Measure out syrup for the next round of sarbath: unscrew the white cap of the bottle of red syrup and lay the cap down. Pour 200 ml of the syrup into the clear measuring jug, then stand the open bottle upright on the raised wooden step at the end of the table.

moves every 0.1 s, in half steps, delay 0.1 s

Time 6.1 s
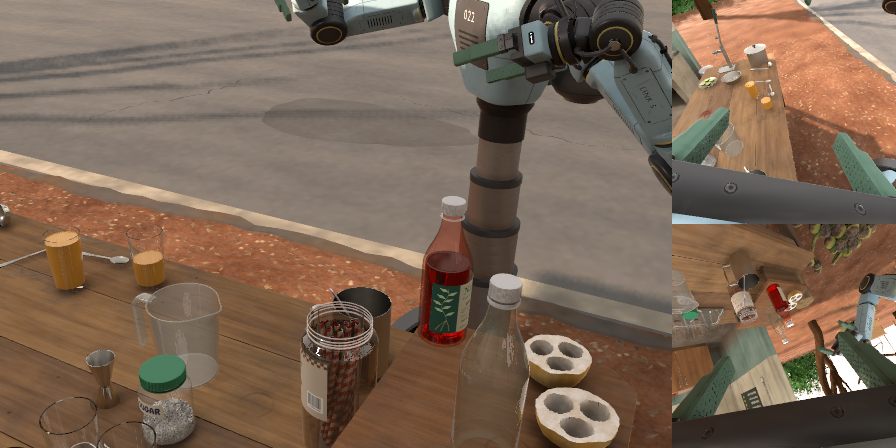C527 R490556594538557427592477530110e493575683 L553566515420538547559539570110e642601505

hold
R500504500 L500504500
R500512500e500512500 L500512500e500512500
R500524500e500526500 L500524500e499524498
R500536500e500536500 L500536500e499536498
R500546500e500544500 L500544500e501544502
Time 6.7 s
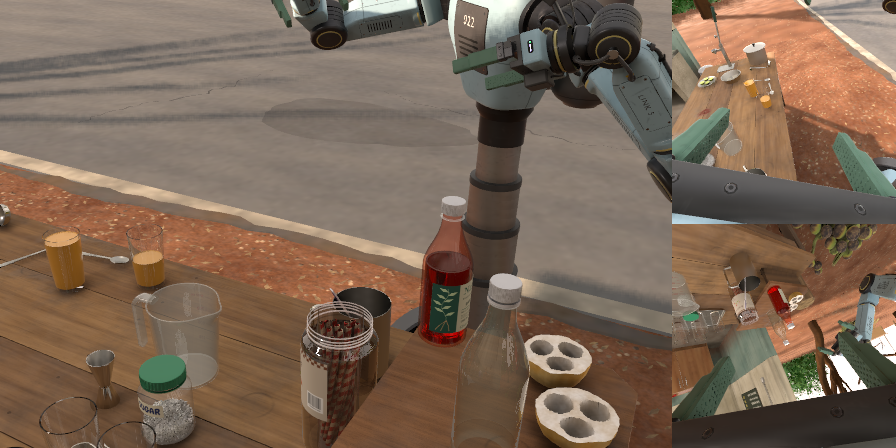C527 R490560594538557427593477530110e493578683 L553570515420538546559539570110e643604505

R500554500e503550503 L500554500e503550507
R500550500e501546502 L500550500e502546506
R500542500e500540500 L500542500e500542500
R500538500e499540498 L500540500e499540498
R500540500e500542500 L500540500e499540498
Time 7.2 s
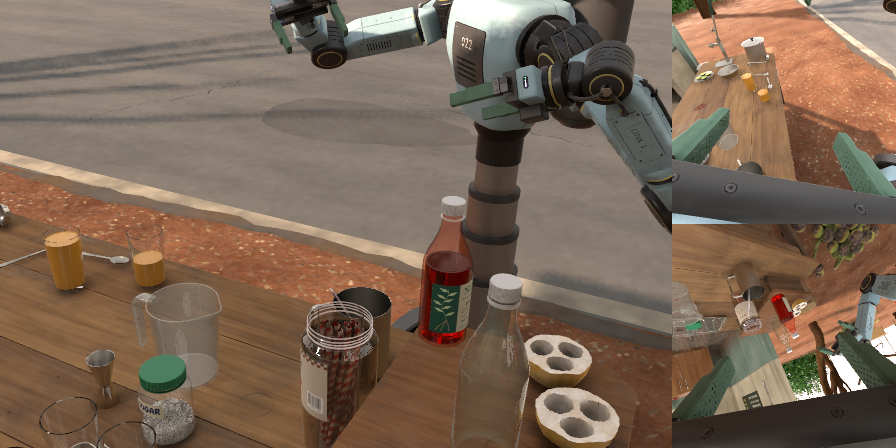C527 R490573594538557427592477530110e494590684 L553583515420538546559539570110e643617506

R500542500e500542500 L500542500e500542500
R500542500e500542500 L500542500e500542500
R500542500e500542500 L500542500e500542500
R500542500e500542500 L500540500e499540498
R500542500e500542500 L500542500e500542500
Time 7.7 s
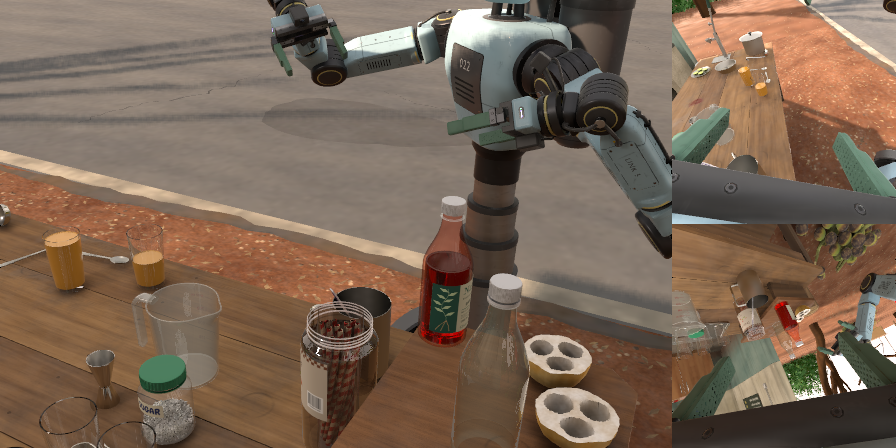C527 R490585594538557427592477530110e494602684 L553595515420538546559539570110e643628506

R500542500e500542500 L500542500e500542500
R500540500e500540500 L500540500e499540498
R500540500e500540500 L500540500e499540498
R500538500e499540498 L500540500e499540498
R500532500e499536496 L500532500e498536494
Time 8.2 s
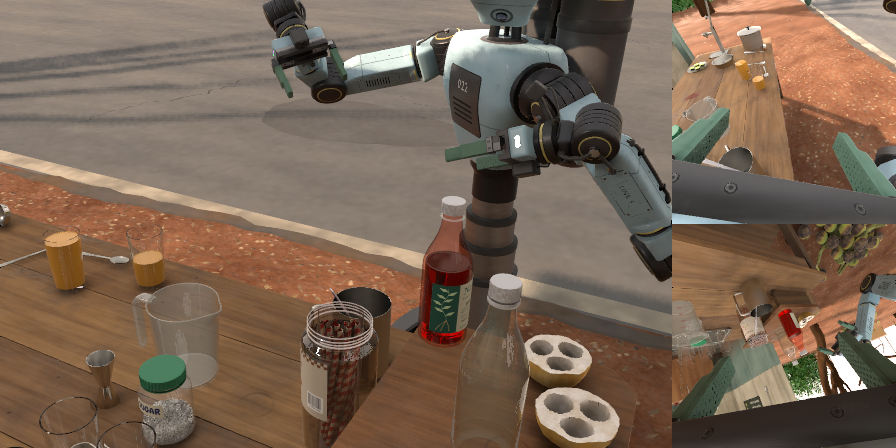C527 R490596594538557427592477530110e494613684 L553606515420538546559539570110e643639506

R500520500e499524496 L500520500e497524493
R500508500
hold
hold
hold
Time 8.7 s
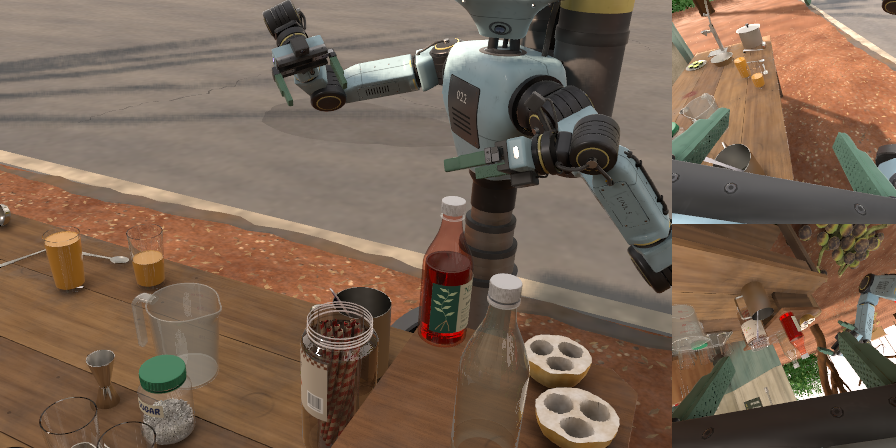C527 R490599594538557427592477530110e493618683 L553609515420538546559539570110e642644505

hold
R499502498501504497500 L502502489502498499500
R500500496502508495500 L503504475504494499500
R500500494505512491500 L510508460507488497500
R498500490506518487496 L516512447510482494500
R499498487506522483500 L521514438514476492500
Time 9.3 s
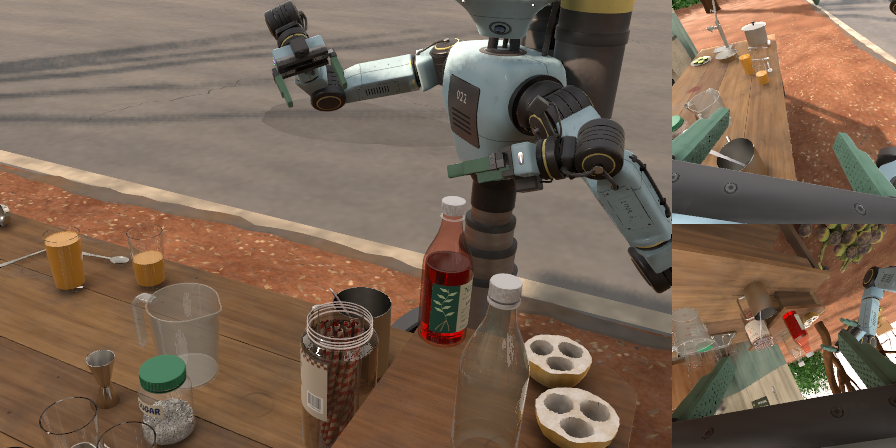C527 R489599593536557426593473525110e493618683 L554610510418538544556536574110e643645506

R499498486508526482500 L528516433514472492500
R499496486510528481497 L531518432514470492500
R499496487509528479495 L533520431514472492500
R497498486507528480500 L528524424516472492500
R497500486507528480500 L519530417515472490500
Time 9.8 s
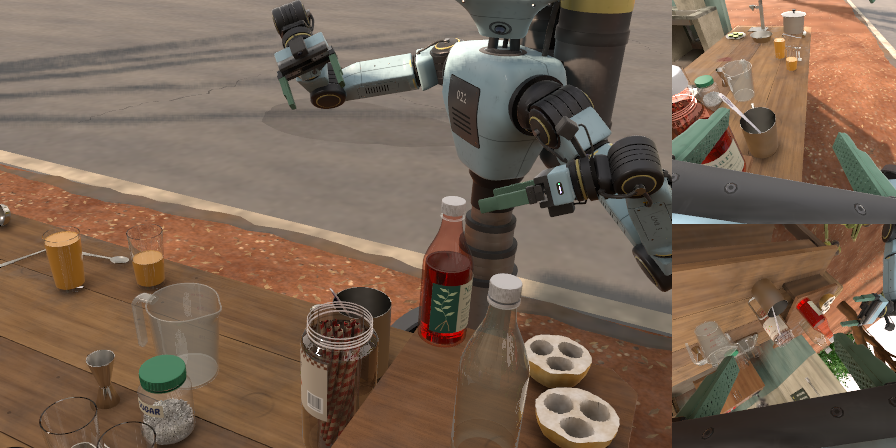C527 R489599589528557423590456500101e493617684 L562615493412539528538521590110e648647511

R497500486507528480500 L506540416515472490500
R497500486507528480496 L492548419513476490500
R499498487510528481500 L479548431512480493500
R499498487508526482500 L474544444512484493500
R498500490506524483500 L478534461509488494500
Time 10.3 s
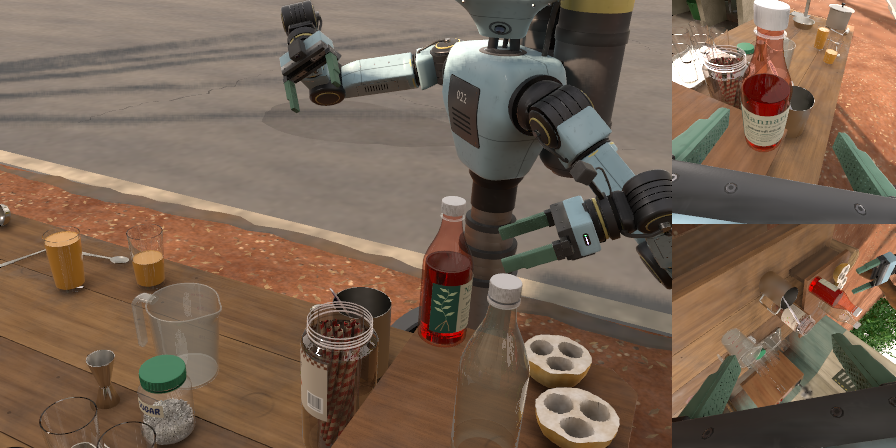C527 R488598586517559421577441473097e493615684 L562626472411543514518505598110e648645510

R498500490507522484500 L483522479503492497500
R500500494505516490500 L493510492
R500500496502510493497
L500500500500500500500
hold
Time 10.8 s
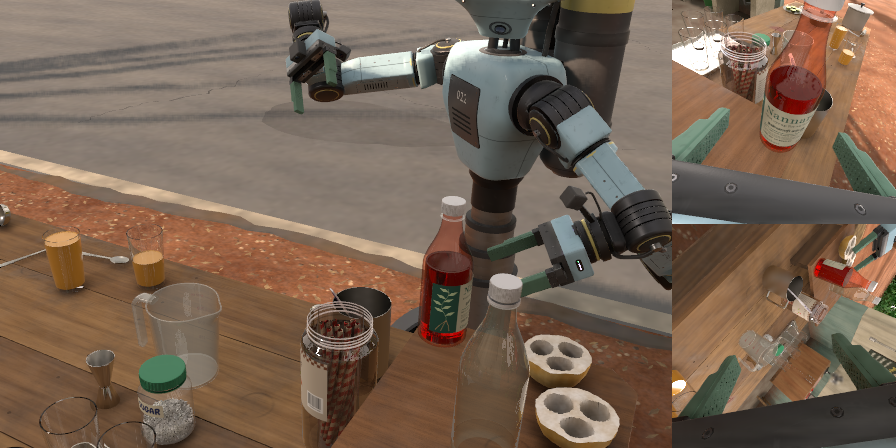C527 R488598583511561421563434458096e492613683 L559631466411545510512500599110e647645508

hold
hold
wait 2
R499500498501502497500 L494504502
R499500498502506495500 L486510503
R500500496505514491500 L472518506
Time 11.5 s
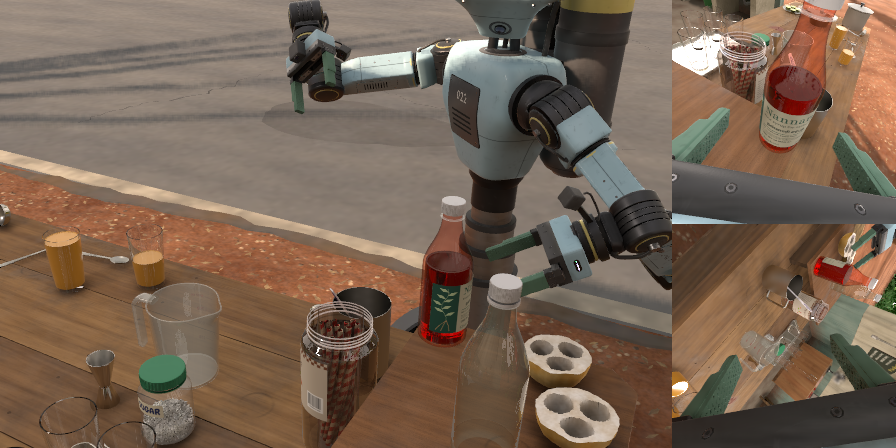C527 R488598583511561421561433457094e492613683 L558631466411545510512500599110e647645508

R499502492506520487496 L462526508
R500502489506524483500 L454532509
R500500489508526482500 L448536510
R500500489508528482500 L451534511
R500502489507528480496 L456528509
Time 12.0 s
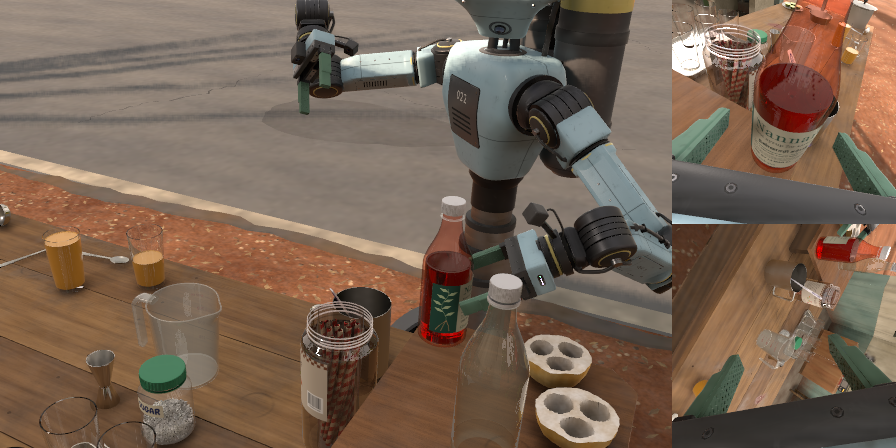C527 R488598581503564424541429442090e492610681 L546639469412545511512500599110e644646508

R500502489507528480500 L465522505
R500502489505528481500 L474516504
R501502491506526483500 L484510502
R502502493505522485500 L490506502500500500460
R500502496503516490500 L496502500500500500460
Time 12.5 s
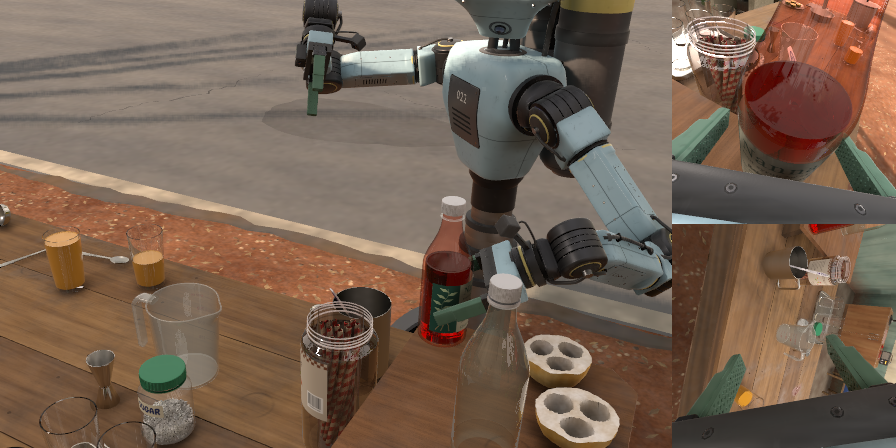C527 R488599578496569428512429431086e491606678 L538644470411545510512500599110e641647506

R501502497502508495497 L498498501500500500460
R501500497501504497500 L500492500500500500460
L500484500500500500460
L500470500500500500490
L499454503498500501490
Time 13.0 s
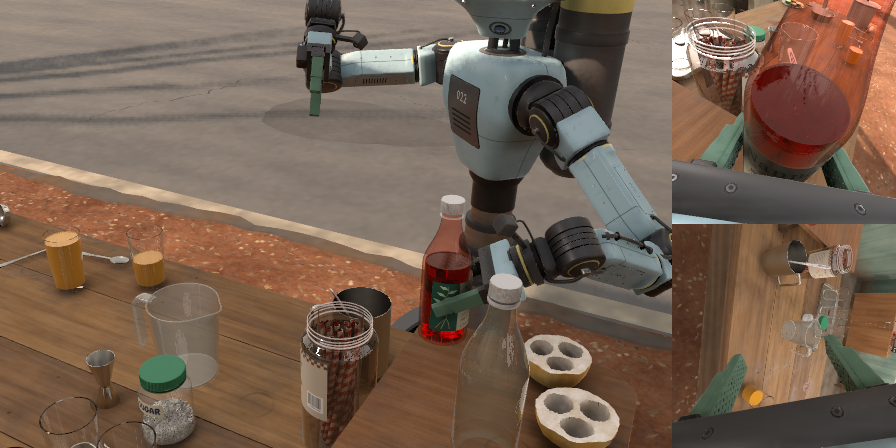C527 R488599577494570429504429430083e491605676 L538643470412546511512500599067e640647506

L501446502498500501490
R501500502 L503448501501500502490
L501462502501500502490
L500474500500500500490
L500486500500500500490
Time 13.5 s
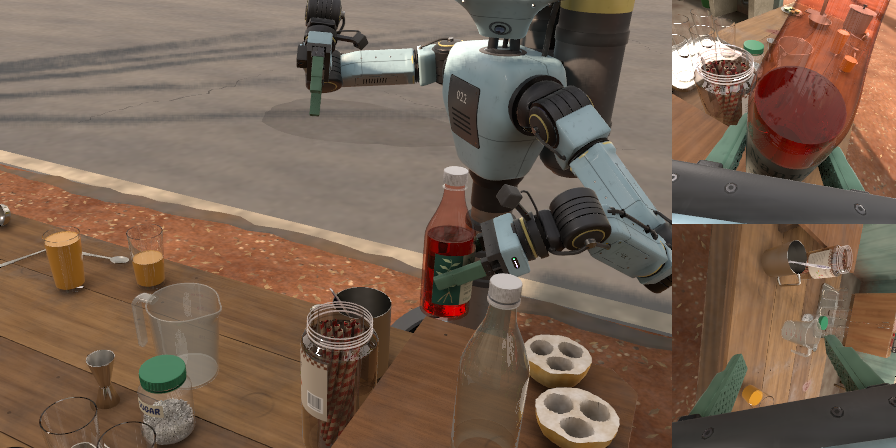C527 R488599577494570429504429430083e491605676 L538632470412546510512500599062e639642502

hold
hold
R500500500501502497500 L494498511498502501500
R499502498502506495500 L485498523496506501500
R501502497503514492500 L472500539492510501500
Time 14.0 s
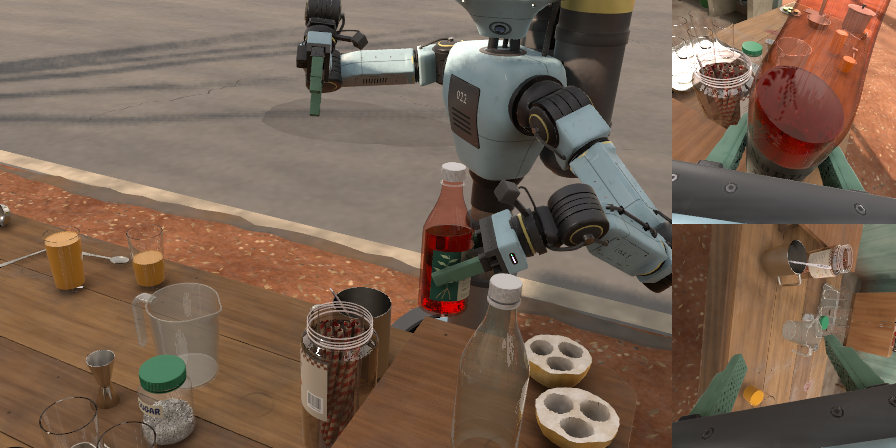C527 R488599577494570429503429429083e491605676 L537631471412546511513501599062e639642501

R502502495504520488496 L459500555490512502500e494490490
R502502493505524485500 L448500570488516503500
R502504493506526483497 L443502580487518501500
R503504492506528483500 L440500583486520501500
R506504493506528483500 L441500585486520503500
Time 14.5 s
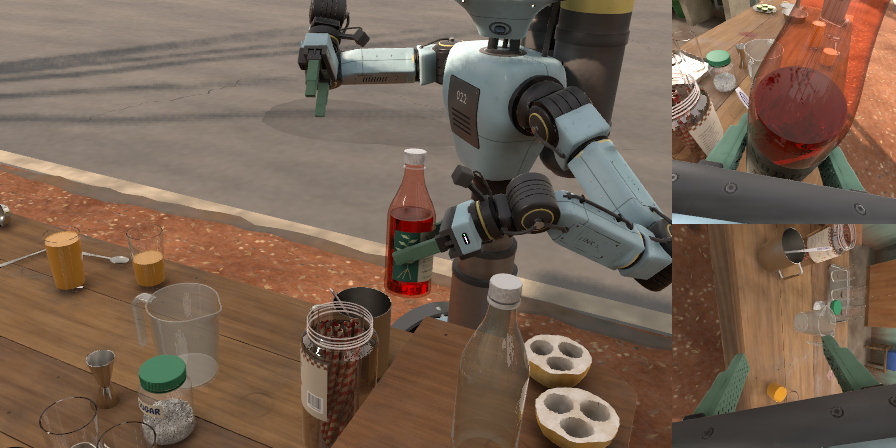C527 R488600575489575435479434428078e491602673 L523632489414547518526511596062e636639498

R506504493506528483500 L442500583486520503500
R505502491506528483495 L442502583486518501500
R503504492506528483500 L442508583484518502500
R506504493505528481500e503496475 L445516579486518501500e444478477
R506504493505528481500 L447526572486518501500
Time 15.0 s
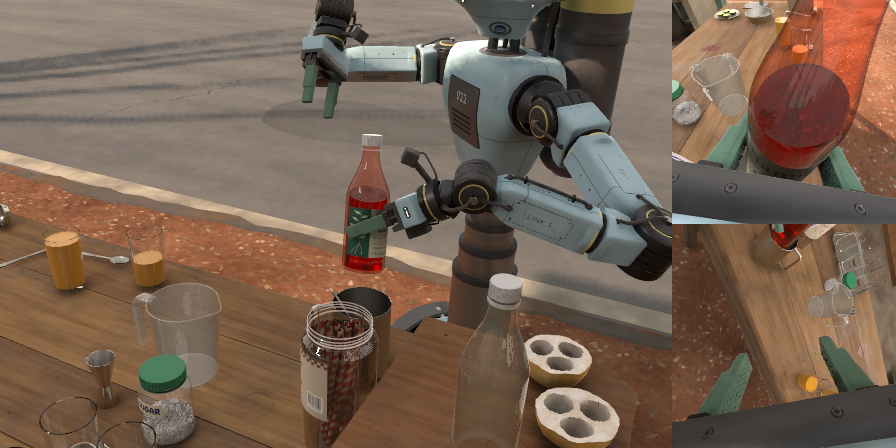C527 R490601573485580442450444434073e491599667 L507634511417549527543525587062e626629489

R506504493506528483496 L446534571487516501500
R506504493506528483500 L446542571487516501500
R508504493506528483500 L447546572485516500500
R507508491504526483500 L446550571485516500500
R507512491505524485497 L447548568487516499500
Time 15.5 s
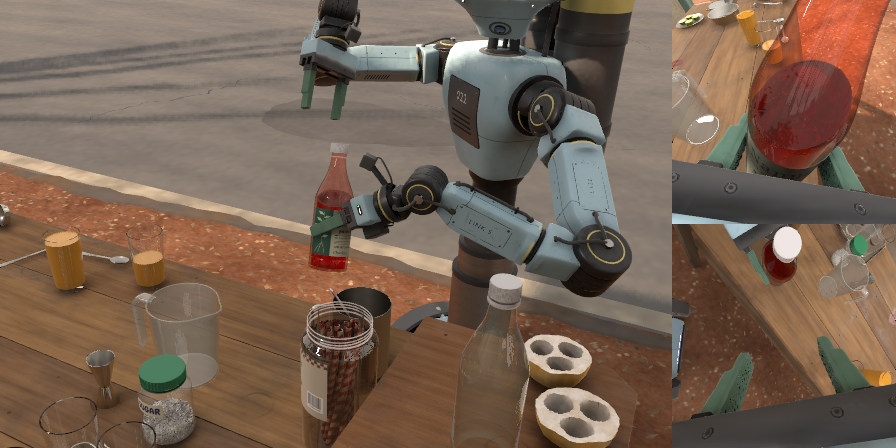C527 R491603571485586451425458449069e492597660 L492646531422553533556536575062e606639492

R504520488504520488500 L452544564487514499500
R500528483503514492500 L459534555489512500500
R497536482502508495500 L471524541491508499500
R495536483 L483512524494504500500
R497528486500502500500 L492504512498502501500
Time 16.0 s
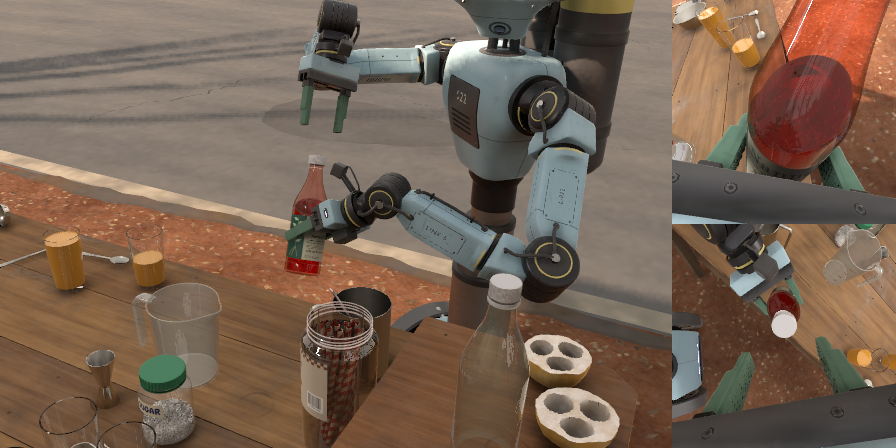C527 R491610567486588455416466459066e493598656 L481656546426558535564542564062e590648500

R498516490
R500508496
hold
R500500500
R500500500
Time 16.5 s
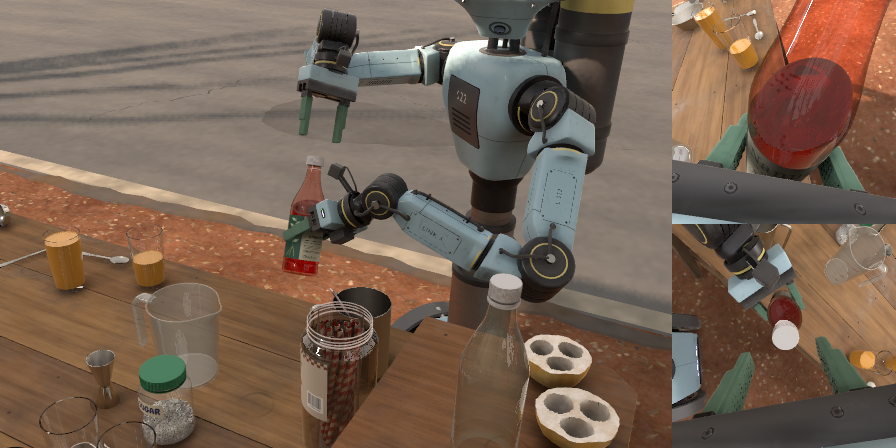C527 R491613565486588455415466459066e494601655 L481656547426558535564543564062e588649501

hold
R499504498
R498508494
R497514488
R496520484
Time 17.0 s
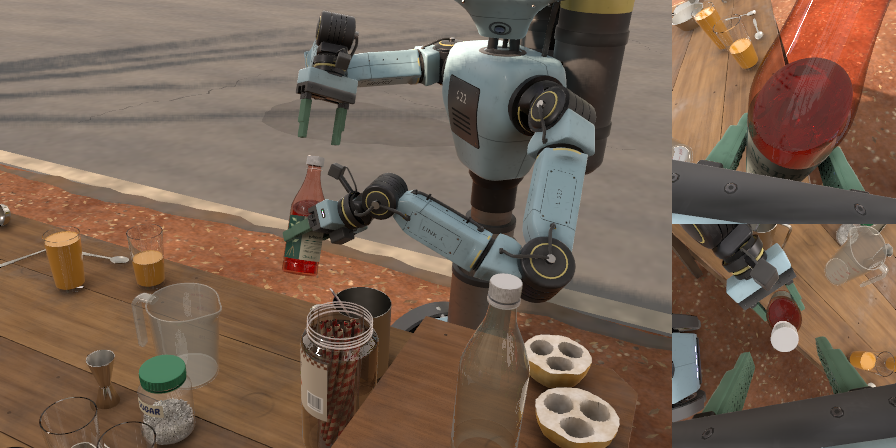C527 R490615564486588455415466459066e494601654 L481656547427558535564543564062e588649501

R495526481
R495528481
R496526484
R496522491
R498514494
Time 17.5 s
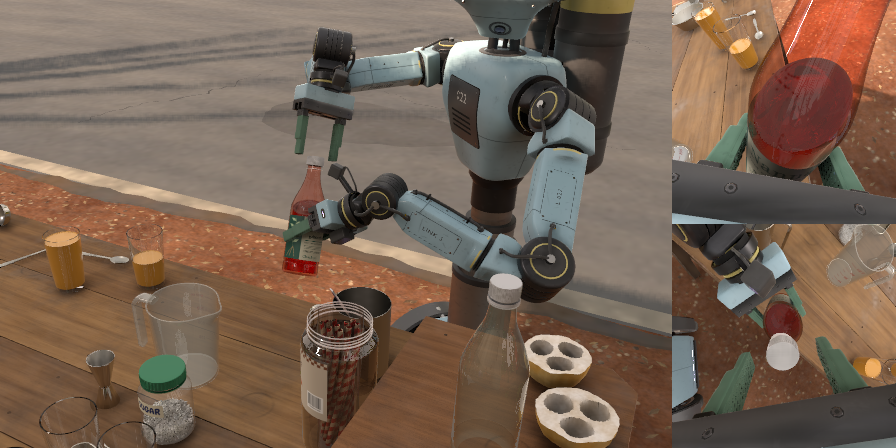C527 R489622559486588456415466459066e495604652 L481656547427558536564543564062e588649501

R499508496
hold
hold
R502500499500500500460
R502500499500500500460
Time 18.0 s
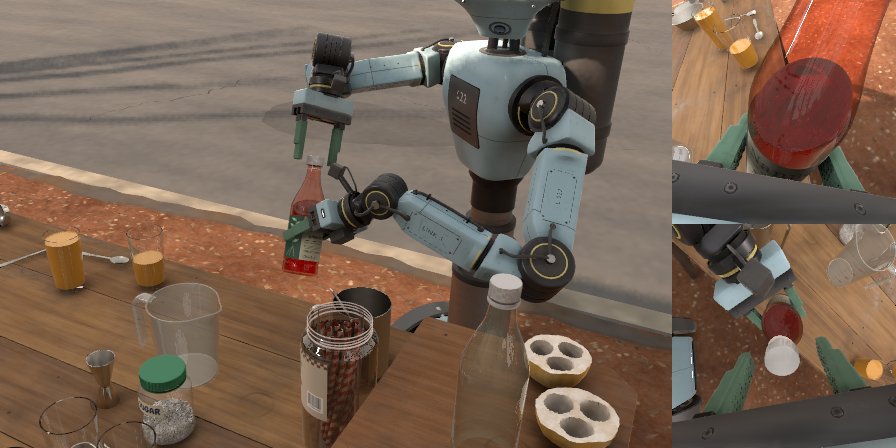C527 R489623559486588455415466459065e495605651 L481656547426558536564543564062e588649501

R500500500500500500460
R500500500500500500460
R498498501500500500466
hold
R500498500499496503500
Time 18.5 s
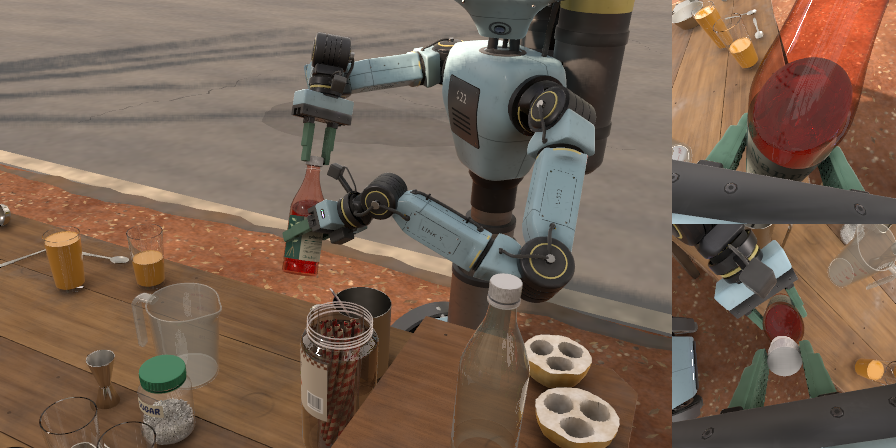C527 R489623558486589456415466459033e495605651 L481656546427558535564542564062e588649501

R500498500504472516500
R500498500507444529500
R500498500512422541500
R500498500513408549500
R500498500513404551500 L503496501
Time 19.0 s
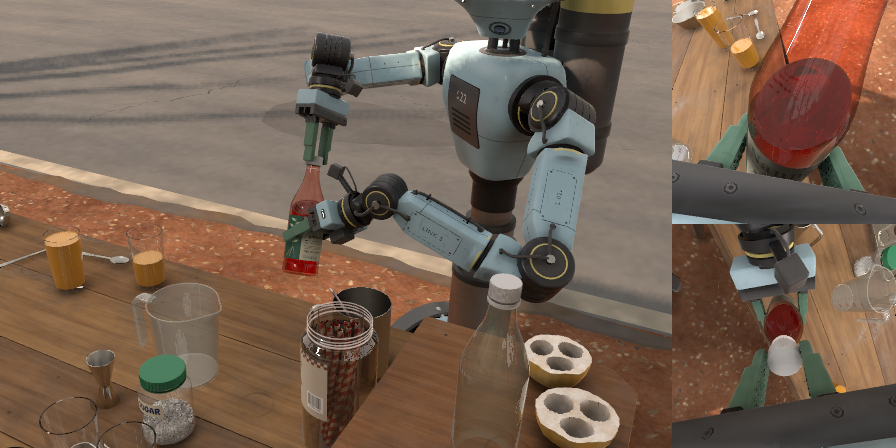C527 R489623559487589456451455425033e495603652 L480656546426558536564541565062e588649502

R500498500513404551500
R500498500513404551500
R499498498513404551500
R499498498513406551500
R499498498513404551500
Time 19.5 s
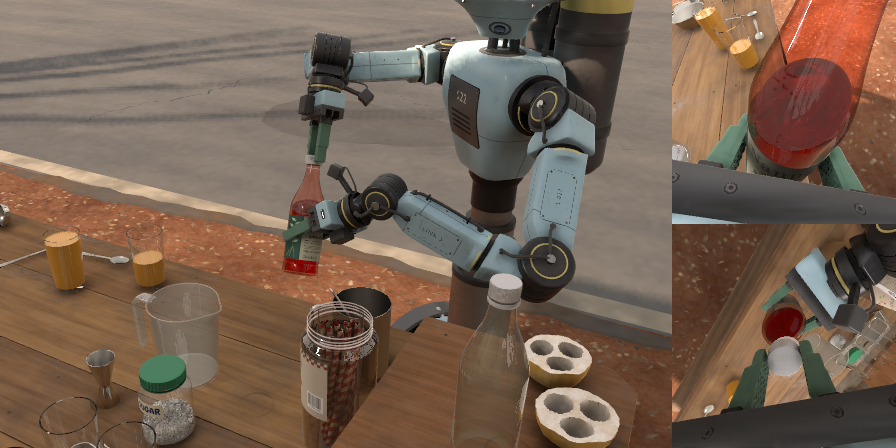C527 R489623559487589456548466419033e494599654 L480656546427557536564541565062e588649501

R499498498514404552500
R499498498512404553500
R499498498511404551500
R499498498513404551500
R499496498513404551500
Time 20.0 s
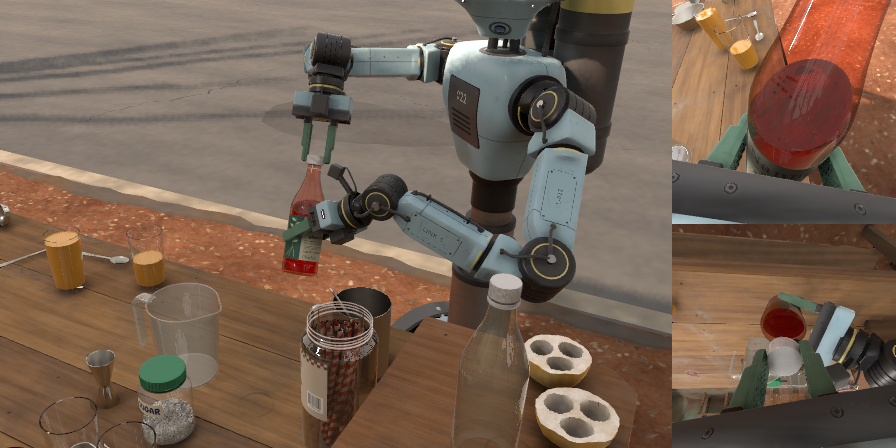C527 R489623559487589456599510491033e494595655 L480656546426557536564541565062e588649501

R501496497511404551500
R501498497511404551500
R501496497511404551500
R499496498513404551500
R499496498513404549500
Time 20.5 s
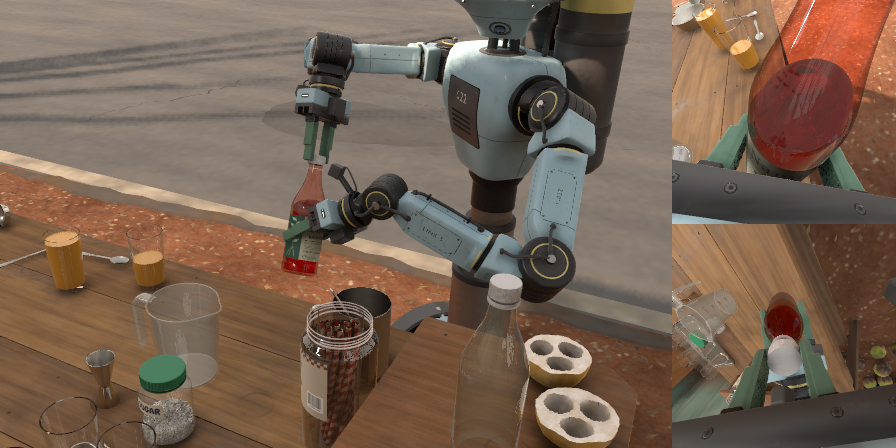C527 R489623559486589456555543571033e494592656 L481656546426557536564542564062e588649501

R501498497511404549500
R501498497511404549500
R502498499513404549500
R502496499513402549500
R502498499511402549500
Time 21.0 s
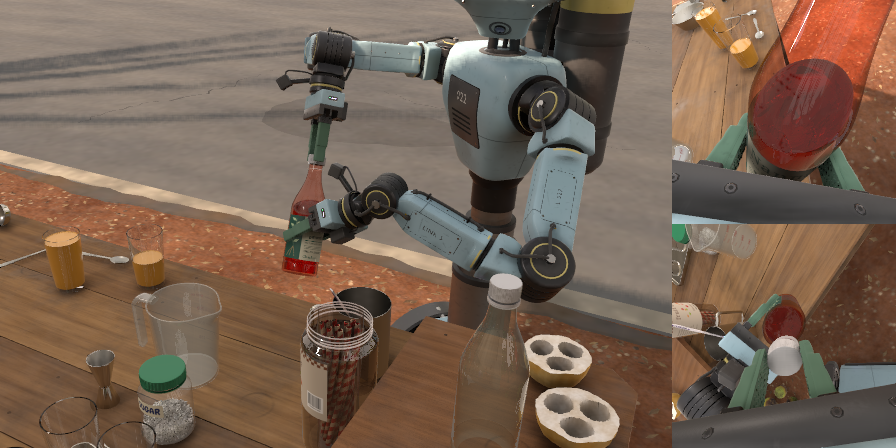C527 R489623559486589457459535585033e494589656 L481656546426558535564543564062e588649501

R500498500512404547500
R500498500510416543500
R502498499508432536514
R502498499504458520500
hold
